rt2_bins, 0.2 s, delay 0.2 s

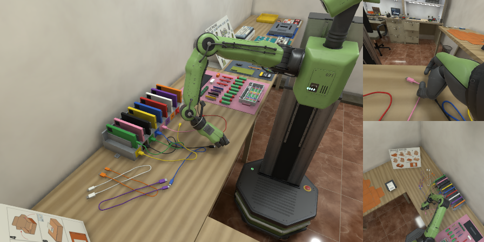R 342 -320 30, -42 21 -89, 36 93 5, 13, tips 17 27 107, 17 67 107, 6 44 74, -10 40 66. Base. Camera 1111 -100 789, -68 -38 -63, -47 88 -2

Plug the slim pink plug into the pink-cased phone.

0 127 127 128 128 128 128 222 128 128 128 128 128 128 128 128 128 128 128 128 128 128 123
